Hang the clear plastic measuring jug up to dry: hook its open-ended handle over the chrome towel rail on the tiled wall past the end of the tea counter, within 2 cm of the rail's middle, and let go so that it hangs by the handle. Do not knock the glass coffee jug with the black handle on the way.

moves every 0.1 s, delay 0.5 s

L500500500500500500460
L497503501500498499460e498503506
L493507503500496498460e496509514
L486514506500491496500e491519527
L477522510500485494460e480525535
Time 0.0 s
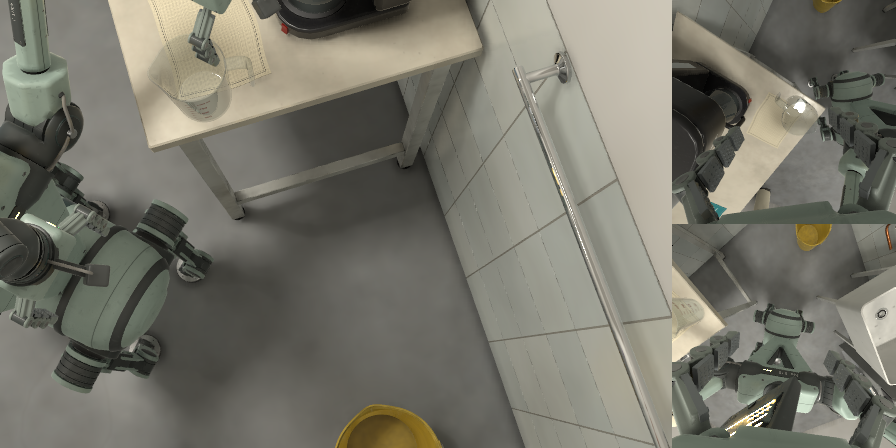C580 R416735275500600500453500412116e361710221 L466735363500600500453500412116e397714392

L471528512500482492460
L467532513499480491460
L466533514498478492462e462535531
L466533514497478492500e466541530
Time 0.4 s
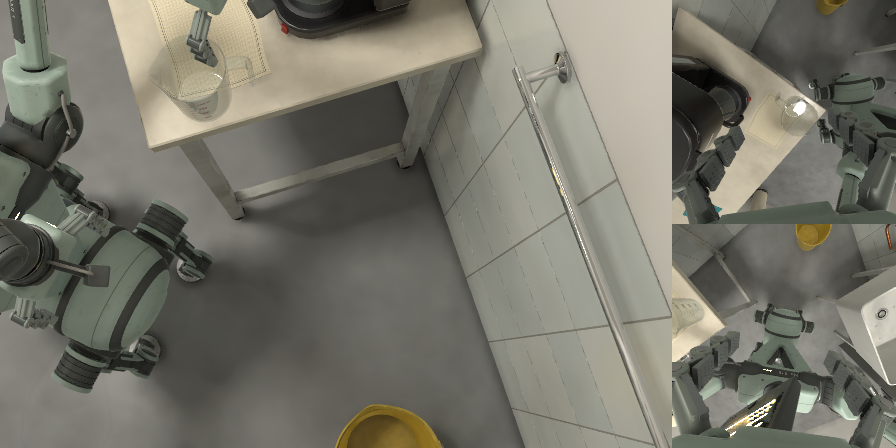C580 R416735275500600500453500412116e361710221 L464738364503600500458501409112e396716395

L467533514497479491500
L467532514497479491500e457539516
L470527512497482493500e469541515
L476523510497485494500e476536510
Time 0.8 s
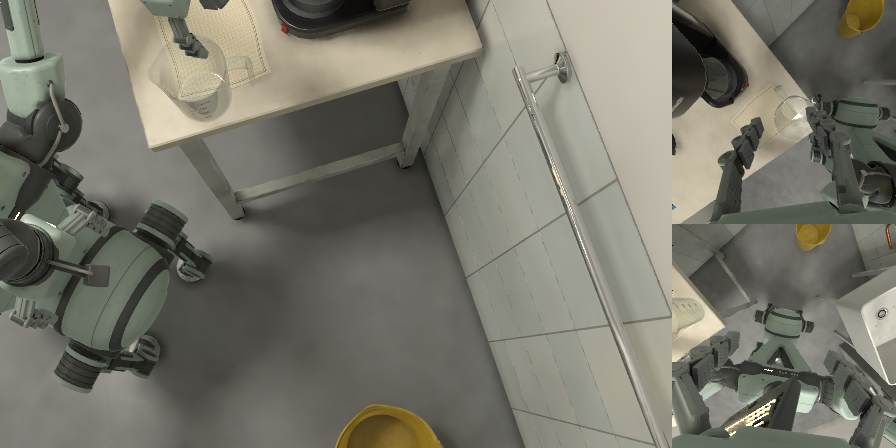C580 R416735275500600500453500412116e361710221 L450751369516599502486504401058e382728410

L483517507497489496500e481527505
L488510504498493498500e491518504
L494505502e499509503
L499501501500499500500e501502501
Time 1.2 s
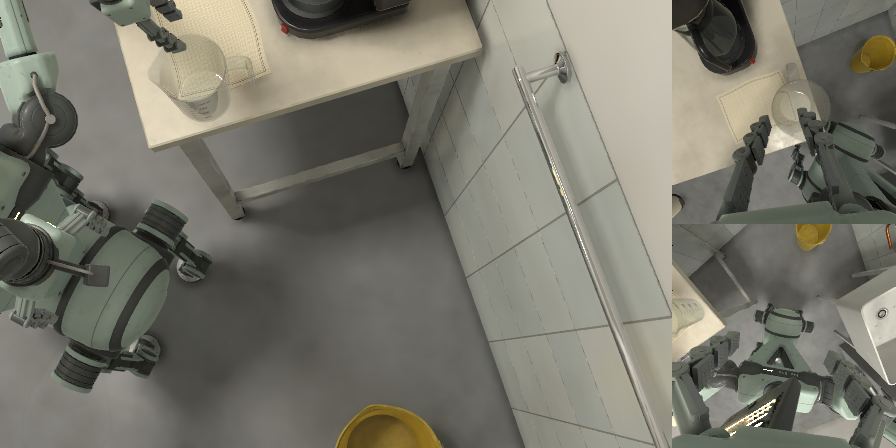C580 R416735275500600500453500412116e361710221 L435767376530595504521497402042e362751423

L500500500
hold
hold
L501504501
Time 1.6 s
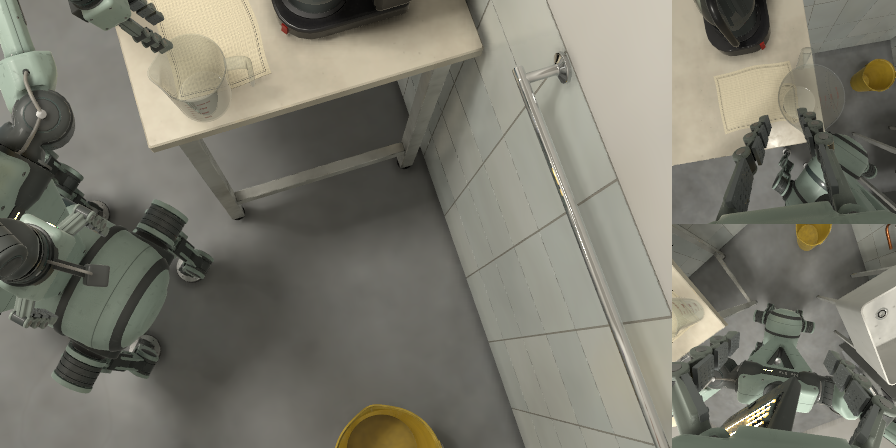C580 R416735275500600500453500412116e361709221 L429772378535594505532493406042e356761425

L503511502
L506519503
L509527504
L509529503
L509526502501500500500
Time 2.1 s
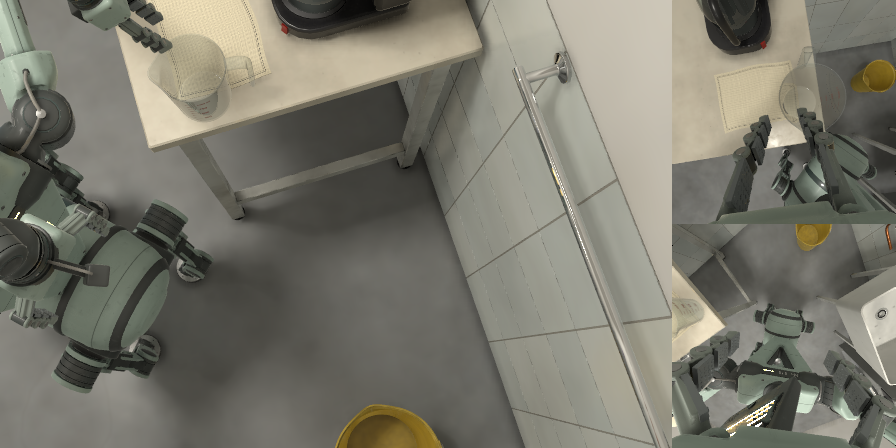C580 R416735275500600500453500412116e361710221 L429772378535594505533493406042e356761425

L507519502
L504512501
L502506500
hold
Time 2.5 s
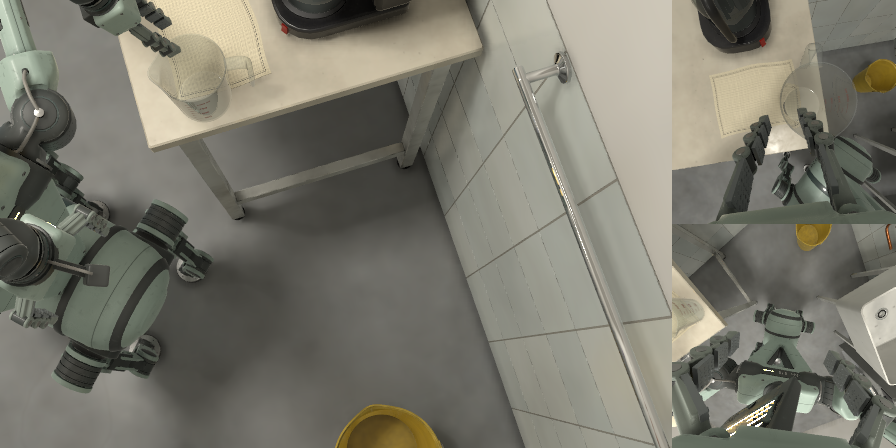C580 R416735275500600500453500412116e361710221 L432781379534594505533493406042e356766427

L500500500
hold
L500500501500500500460
L500500500500500500460
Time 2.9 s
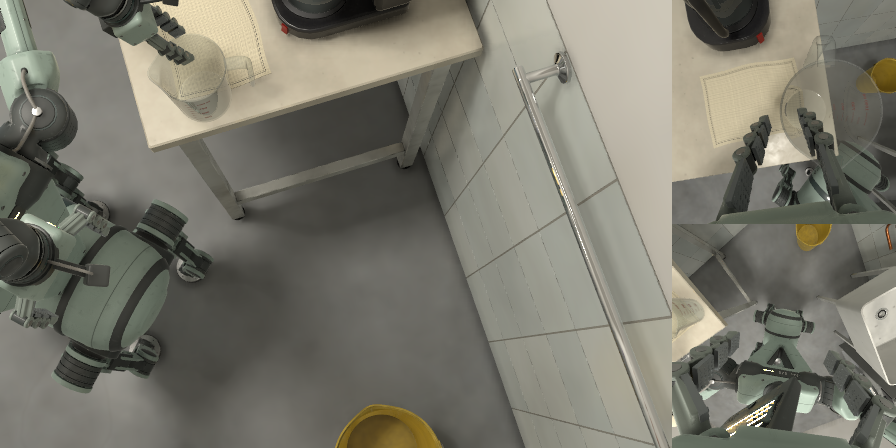C580 R416735275500600500453500412116e361710221 L435790380534594506533494406042e356769427

L500500500500499500460
hold
hold
L500500500500501500466
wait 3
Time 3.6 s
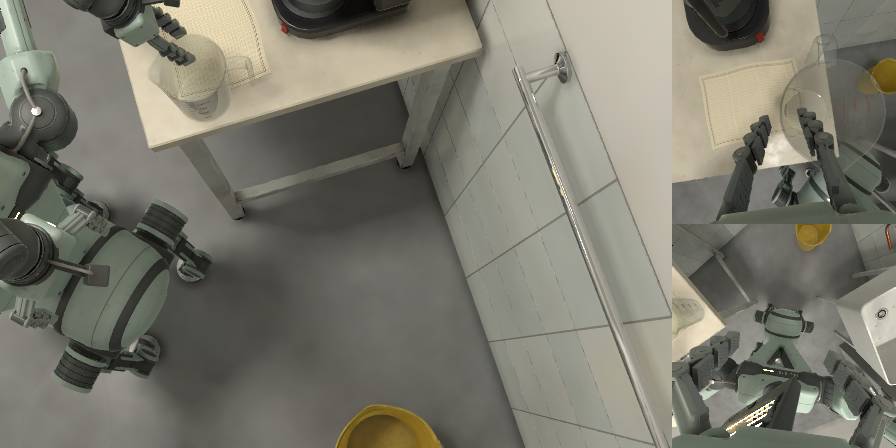C580 R416735275500600500453500412116e361710221 L435790380534594506533494406042e356769427

hold
hold
hold
L500494500
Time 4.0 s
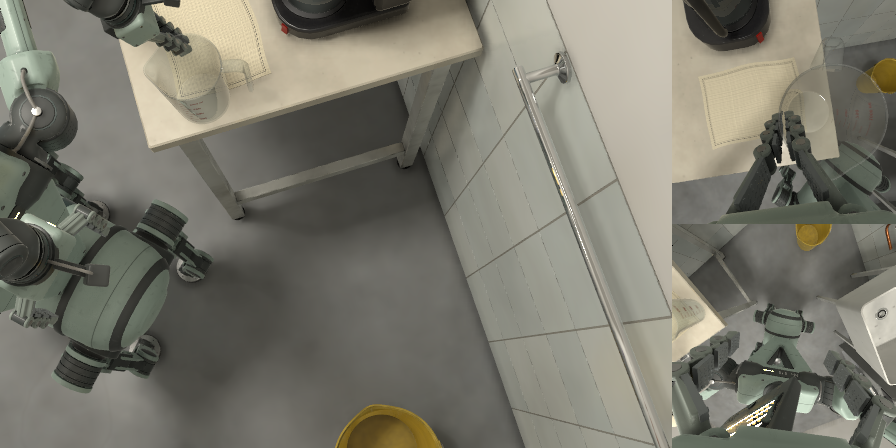C580 R416735275500600500453500412116e361710221 L435790380534594506533494406005e356769427

L501486498
L505477493499499500500
L512471488497499501500
L521477479492500503500
L529488472488500504500
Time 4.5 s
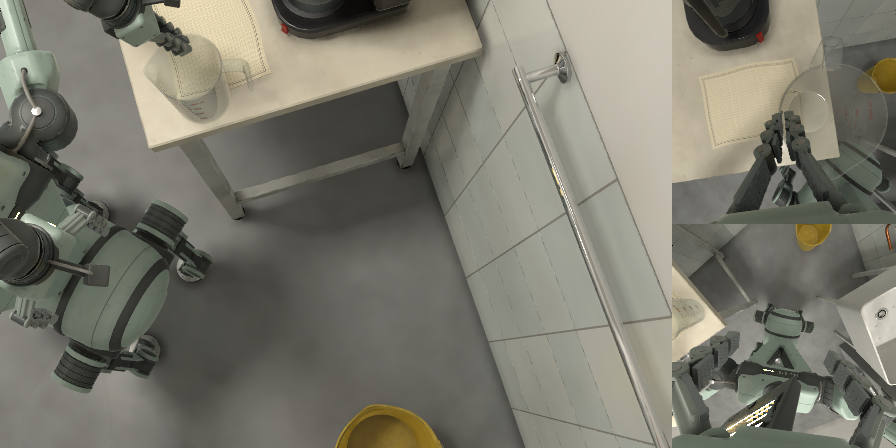C580 R416735275500600500453500412116e361710221 L435790380534594506533494406004e357769427

L532499470485499504500
L532507469483499504500
L531512468483499504500
L530514468484499505500
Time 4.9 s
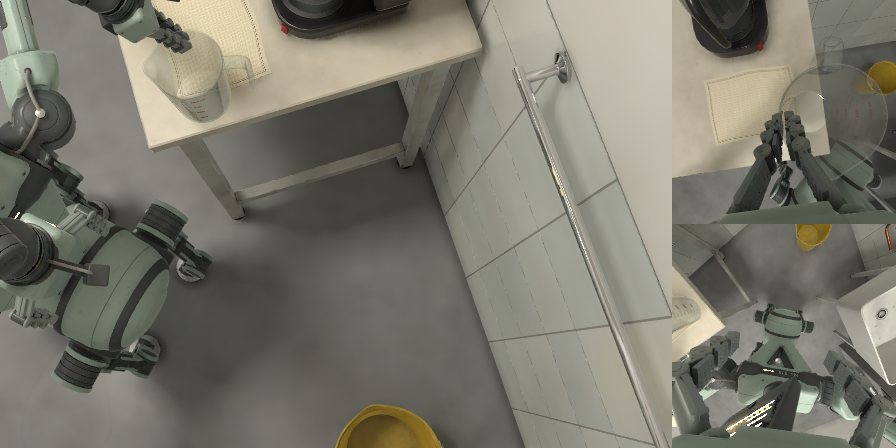C580 R416735275500600500453500412116e361710221 L437781377533594505534493406004e362762427

L528514469487499504500
L524512472489499503500
L517506479493499502500
L511502487496500501500
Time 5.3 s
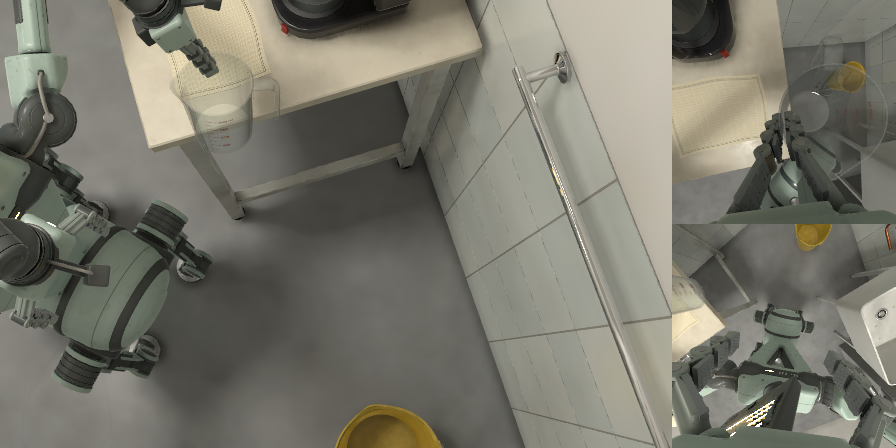C580 R416735275500600500453500412116e361710221 L451779364526595485536476410004e379756427

L505499493
L501499498499500499500
hold
hold
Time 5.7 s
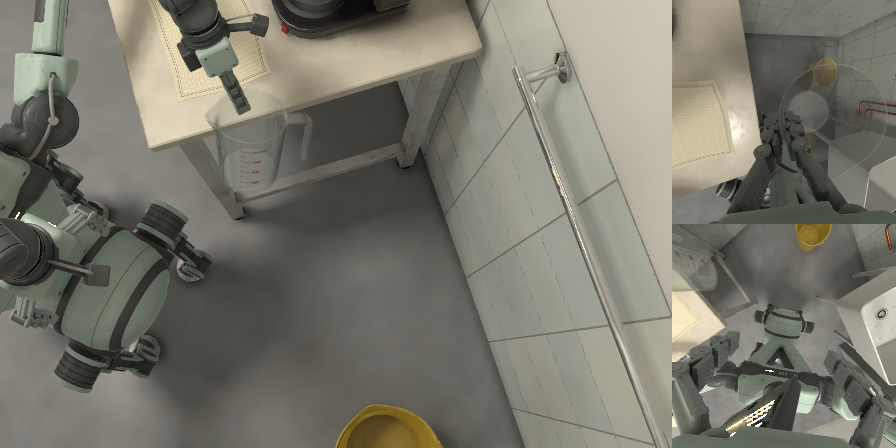C580 R416735275500600500453500412116e361710221 L464786350518592466540461417004e397759427

Le503505501
Le512517502
Le519528503
Le522529501
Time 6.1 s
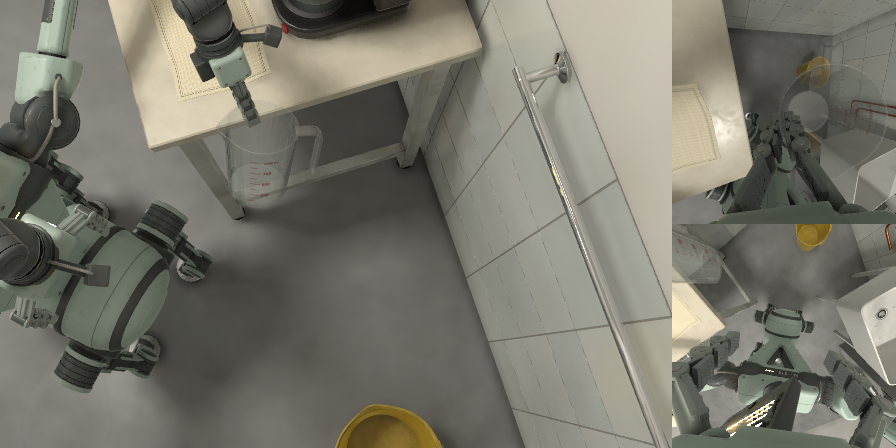C580 R416735275500600500453500412116e361710221 L466786347518591464540460418004e399759427

Le522527499
Le519523498
Le516521498
Le513515497
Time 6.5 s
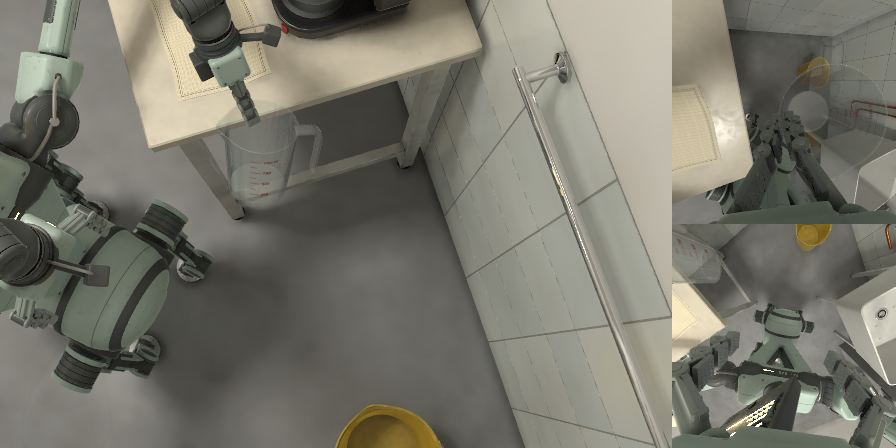C580 R416735275500600500453500412116e361710221 L465786347518591464540460418004e404766427

Le512513497
Le509511498
Le506508499
Le505506499
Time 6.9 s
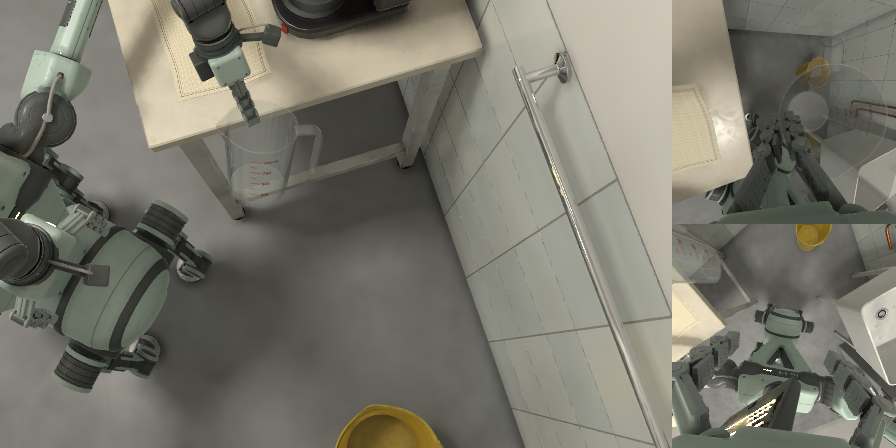C580 R416735275500600500453500412116e361710221 L466786347518591464540459418004e410775427

Le505505499
Le505505499
hold
Re501500500 Le504505498
